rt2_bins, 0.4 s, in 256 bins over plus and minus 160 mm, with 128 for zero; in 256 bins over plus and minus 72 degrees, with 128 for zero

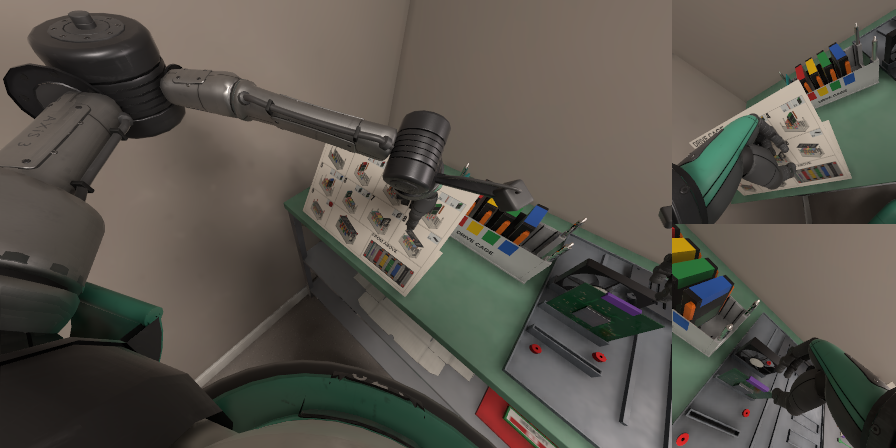R 392 -450 212, -8 -13 -99, 86 -50 -1, 22, tips 14 28 124, 24 65 125, 6 65 125, -10 40 66, -21 39 59. L 402 -36 240, -1 -1 -100, -97 26 0, 9, tips 15 -30 124, 15 -63 125, 7 -44 75, -10 -41 66, -22 -39 59. Base. Head 17 49. Camera 89 27 567, 61 18 -77, 28 -96 0

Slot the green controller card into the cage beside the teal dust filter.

0 128 128 128 128 128 128 196 128 128 128 128 128 128 128 128 128 128 128 128 128 128 128 128 128 128 128 128 128 232 128 128 128 128 128 128 128 128 128 128 128 128 128 128 128 128 127 128 128 128
